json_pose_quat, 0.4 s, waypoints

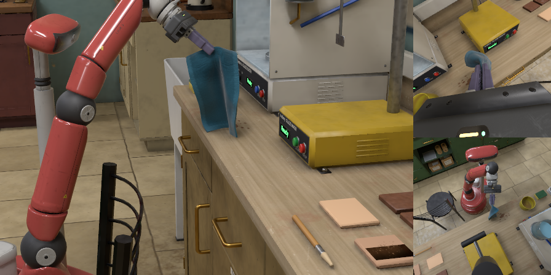R 336 373 1114, 73 27 -63, 36 -93 1, 4. Camera 1320 -1102 1436, -53 79 -30, 83 56 -1
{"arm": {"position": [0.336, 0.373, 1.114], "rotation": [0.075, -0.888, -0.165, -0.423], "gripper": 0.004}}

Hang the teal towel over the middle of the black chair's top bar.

{"arm": {"position": [0.397, 0.229, 1.123], "rotation": [0.000, -0.900, -0.002, -0.437], "gripper": 0.002}}
